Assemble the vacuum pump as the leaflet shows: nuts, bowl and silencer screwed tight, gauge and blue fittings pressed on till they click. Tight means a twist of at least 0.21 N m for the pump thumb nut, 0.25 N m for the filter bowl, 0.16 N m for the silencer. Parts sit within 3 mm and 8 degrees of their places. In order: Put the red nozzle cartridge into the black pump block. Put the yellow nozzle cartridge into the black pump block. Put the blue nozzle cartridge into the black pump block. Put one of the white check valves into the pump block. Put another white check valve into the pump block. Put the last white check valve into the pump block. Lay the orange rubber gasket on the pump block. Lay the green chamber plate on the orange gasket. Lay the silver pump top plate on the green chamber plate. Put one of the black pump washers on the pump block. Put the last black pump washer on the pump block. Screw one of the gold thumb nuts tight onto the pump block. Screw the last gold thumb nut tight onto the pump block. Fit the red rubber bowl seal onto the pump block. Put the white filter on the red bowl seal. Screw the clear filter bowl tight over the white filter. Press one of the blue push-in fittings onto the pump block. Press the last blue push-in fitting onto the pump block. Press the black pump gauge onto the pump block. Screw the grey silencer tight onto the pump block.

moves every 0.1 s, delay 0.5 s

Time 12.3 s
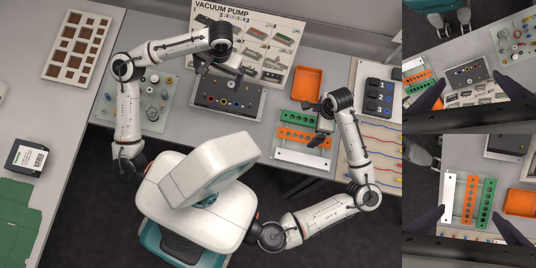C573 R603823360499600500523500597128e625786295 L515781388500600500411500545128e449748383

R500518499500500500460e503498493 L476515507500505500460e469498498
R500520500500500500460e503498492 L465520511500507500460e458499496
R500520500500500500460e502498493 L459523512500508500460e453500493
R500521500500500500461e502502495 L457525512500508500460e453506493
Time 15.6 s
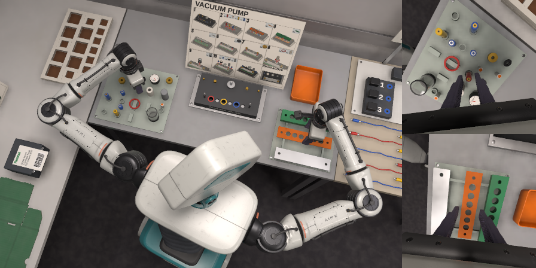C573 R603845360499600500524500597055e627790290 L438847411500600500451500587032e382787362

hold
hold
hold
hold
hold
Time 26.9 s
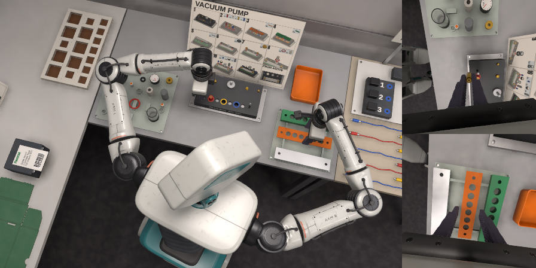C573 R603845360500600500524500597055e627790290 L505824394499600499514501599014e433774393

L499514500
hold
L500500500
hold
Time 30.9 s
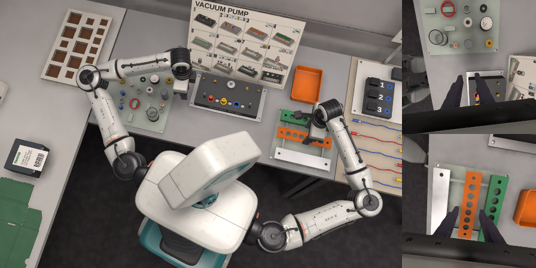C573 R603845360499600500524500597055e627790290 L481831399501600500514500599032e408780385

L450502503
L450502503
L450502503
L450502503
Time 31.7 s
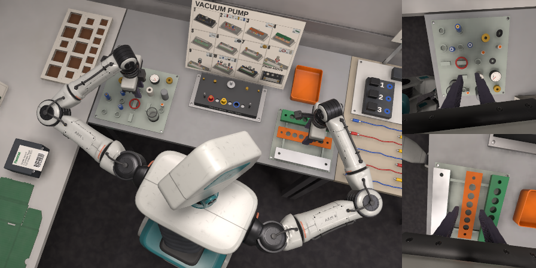C573 R603845360499600500524500597055e627790290 L440833401501600500514500599032e382787362

L472513502e496505484
L485515501
L494510500
L498503500
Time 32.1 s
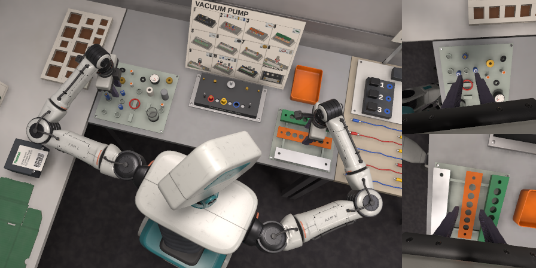C573 R603845360499600500524500597055e627790290 L418834403501600500514500599032e374790348

hold
L500500500
L500502500
L500509500
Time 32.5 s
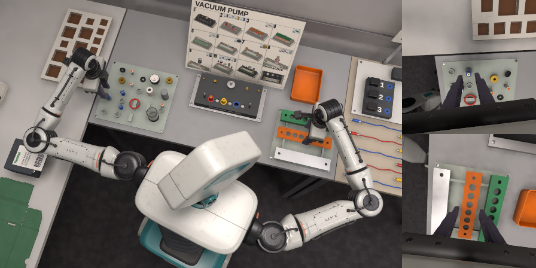C573 R603845360499600500524500597055e627789290 L407840403501600500514500599032e372792340

L500516500
L500517500
L500515500
L500509500
hold
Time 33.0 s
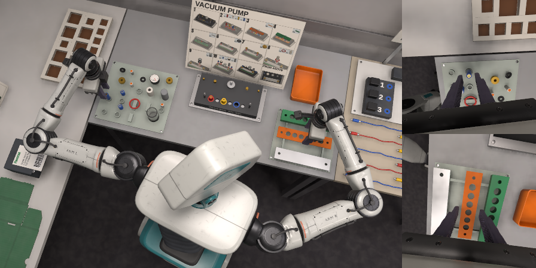C573 R603845360499600500524500597055e627790290 L407841403500600500514500599032e371792340

hold
L500500500500500500468
hold
hold
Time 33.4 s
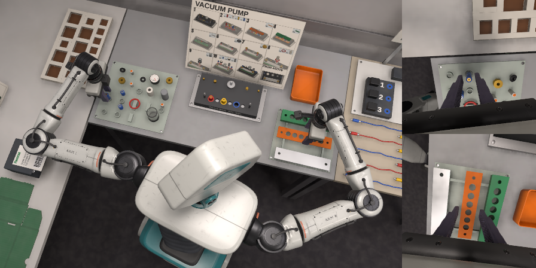C573 R603845360499600500524500597055e627790290 L407848403500600500514500599032e371792339

hold
hold
hold
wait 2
L501485500
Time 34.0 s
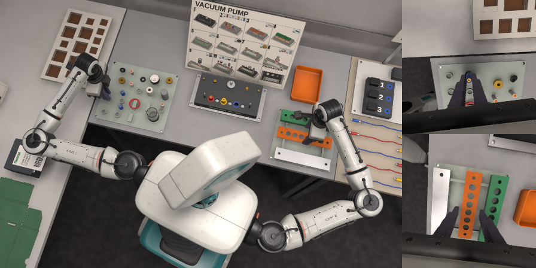C573 R603845360499600500524500597055e627790290 L407848403500600500514500599015e371792338

L505471500
L519466498
L533468497
L544477497
L550486496
L552492496
L553494496
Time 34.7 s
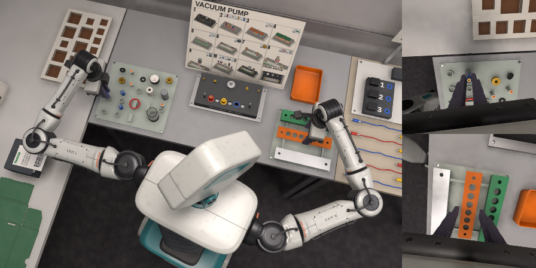C573 R603845360499600500524500597055e627790290 L408842403500600500514500599014e371792340

L553495496
L553495496
L553495496e530488534
L553495496e532486532
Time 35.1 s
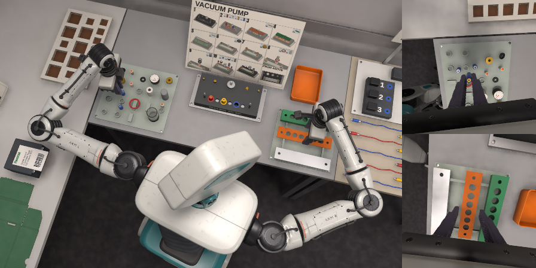C573 R603845360499600500524500597055e627790290 L426831402499600500514500599014e376789352

L553494496
L553494496
L553495496
L553495496
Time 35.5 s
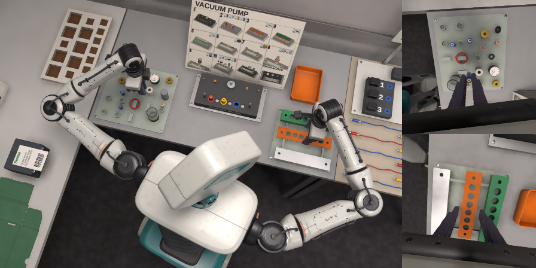C573 R603845360500600500524500597055e627790290 L449829400499600500514500599014e386786368

L553495496e547489520
L553495496e549488516
L553494496e549488512
L553494496e549489508
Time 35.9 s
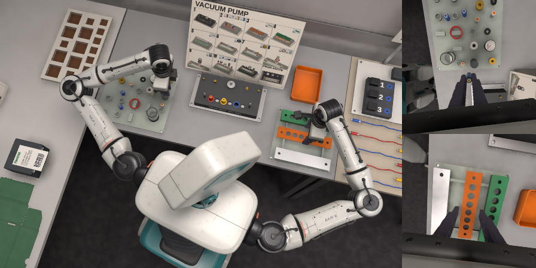C573 R603845360500600500524500597055e627790290 L473826398499600500514500599014e403780382

L553495496
L553496496
L553498496
L550503497
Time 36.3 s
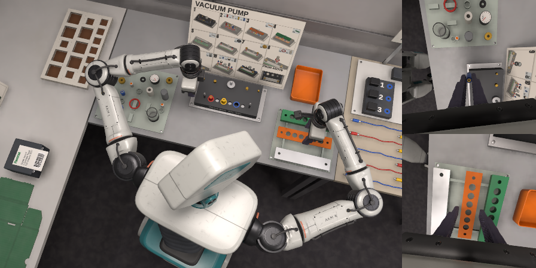C573 R603845360500600500524500597055e627790290 L496824396499600499514501599014e424775391

L537518498
L521531499e516512500
L508533501e504512502
L502526501
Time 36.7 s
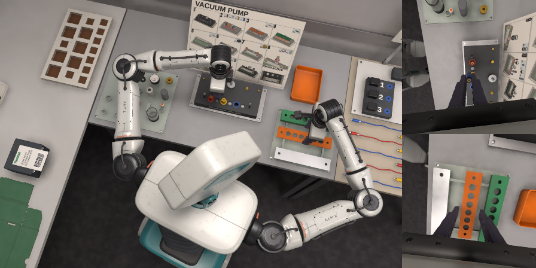C573 R603845360500600500524500597055e627790290 L520822394499600499514501599014e447771394

L500514500
hold
L500500500
hold
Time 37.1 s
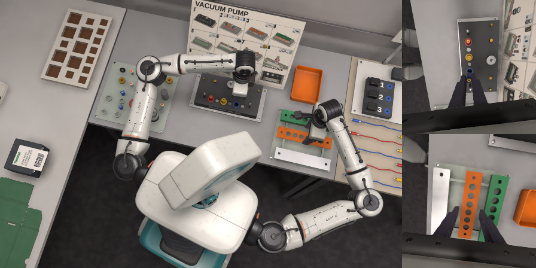C573 R604845360499600500524500597055e627790290 L536829393499600500514500599014e463773392

L500501500
L499506500
L499511500
L500510500
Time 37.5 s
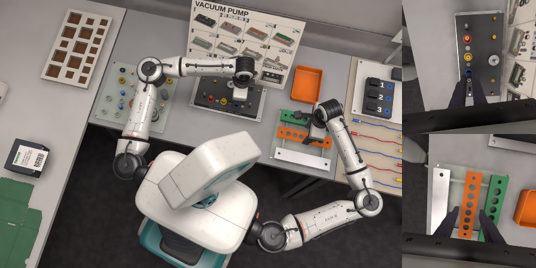C573 R603845360499600500524500597055e627790290 L537836393500600500514500599014e462777393

L500508500
L500509500
L500512500
L500512500
L500511500
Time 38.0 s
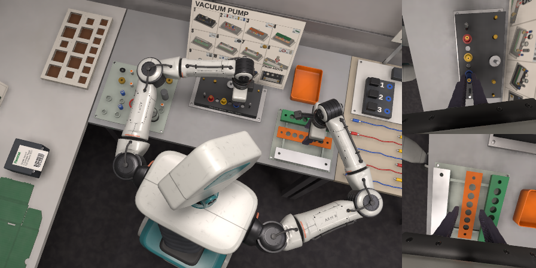C573 R603845360499600500524500597055e627790290 L537839393500600500514500599014e462778393

hold
hold
L500501500
hold
